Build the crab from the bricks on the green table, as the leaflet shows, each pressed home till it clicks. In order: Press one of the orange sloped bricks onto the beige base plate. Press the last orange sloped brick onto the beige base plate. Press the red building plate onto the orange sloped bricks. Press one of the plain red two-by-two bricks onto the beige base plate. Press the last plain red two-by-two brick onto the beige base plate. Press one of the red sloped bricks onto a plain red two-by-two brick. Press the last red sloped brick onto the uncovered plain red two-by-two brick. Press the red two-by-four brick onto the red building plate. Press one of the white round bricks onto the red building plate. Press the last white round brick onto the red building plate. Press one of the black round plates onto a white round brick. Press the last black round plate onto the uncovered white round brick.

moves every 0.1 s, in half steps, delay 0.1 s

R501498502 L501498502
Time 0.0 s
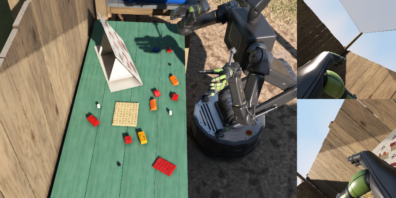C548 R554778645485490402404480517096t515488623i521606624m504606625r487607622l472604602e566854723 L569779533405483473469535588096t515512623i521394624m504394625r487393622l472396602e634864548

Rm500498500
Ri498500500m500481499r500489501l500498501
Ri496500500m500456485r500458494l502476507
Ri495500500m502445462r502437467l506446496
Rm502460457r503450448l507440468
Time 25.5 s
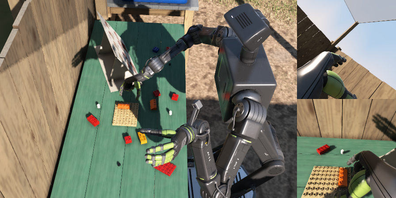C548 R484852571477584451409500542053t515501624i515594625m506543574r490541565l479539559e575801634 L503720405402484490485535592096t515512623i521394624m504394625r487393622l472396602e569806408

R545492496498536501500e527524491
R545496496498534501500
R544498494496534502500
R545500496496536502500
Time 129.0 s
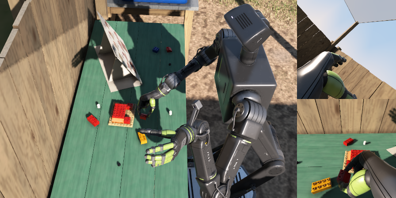C548 R500853540476579443408500539015t516526624i515567625m507545563r490543556l478542550e587825614 L503721405402484490485535592096t515512623i521394624m504394625r487393622l472396602e568806408

R482498504500538500500e505532442
R482500504502536499500
R481500502503536501500
R481500502501538502500
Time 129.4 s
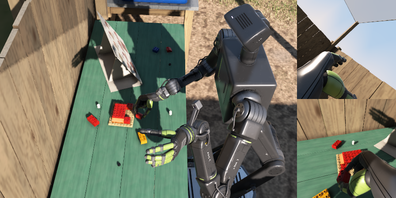C548 R495853541462579452422500562015t516526624i515567625m507545563r490543556l478542550e588831600 L503721404402484490485535592096t515512623i521394624m504394625r487393622l472396602e568806408

R483500502500538500500
R483502502500536500500
R481502502501536502500e482512440
R481502502501538502500e466504457
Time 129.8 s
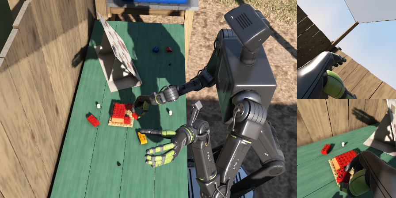C548 R490853542450579465442500582015t516526624i515567625m507545563r490543556l478542550e587835586 L503721404402484490484535592096t515512623i521394624m504394625r487393622l472396602e568806408

R481502502500538500500e450496471
R481504502500538500500e450492471
R481504502500538500500e461494457
R481506502500536500500
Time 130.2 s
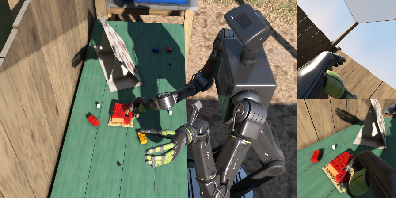C548 R486855542442579480468500595015t516526624i515567625m507545563r490543556l478542550e577834579 L502721404402484490485535592096t515512623i521394624m504394625r487393622l472396602e568806408

R483508502500536500500
R484510503502538499500
R486510503502538499500e461486452
R489512501500532500500e457482472
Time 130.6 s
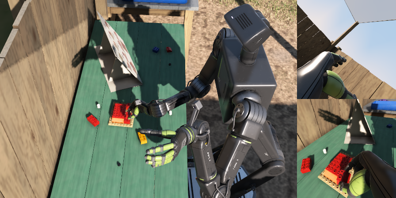C548 R482857543439579498495500600015t516526624i515567625m507545563r490543556l478542550e571832567 L503721404402484490485535592096t515512623i521394624m504394625r487393622l472396602e568806408

R492512502500526500500e461484483
R496510502500518500500e472486489
R500508500500512500500e480490492
R500504500
